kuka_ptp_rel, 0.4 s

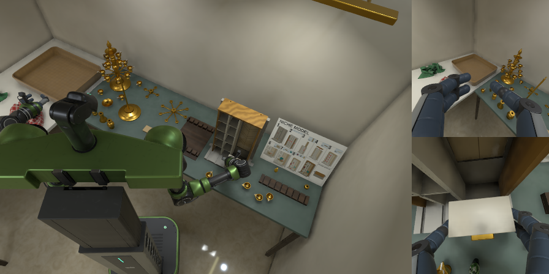R joints 68 1 96 49 -101 49, 360 -576 891, 44 -24 -87, -50 -87 -1, 94, tips 0 -55 145, 12 56 146, -12 56 147. L joints 49 11 141 70 -97 76, 501 435 1297, 91 25 -34, 26 -97 -1, 34, tips 0 26 145, 12 -25 147, -12 -25 146. Torso joints 709. Base. Camera -377 -296 2276, 56 -7 -83, -3 -100 6

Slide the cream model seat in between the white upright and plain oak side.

R: PTP_REL {A1 -0.28, A2 0.72, A3 -0.97, A4 -0.03, A5 0.38, A6 -0.02}
R: GRIP(79.4)
L: GRIP(33.6)
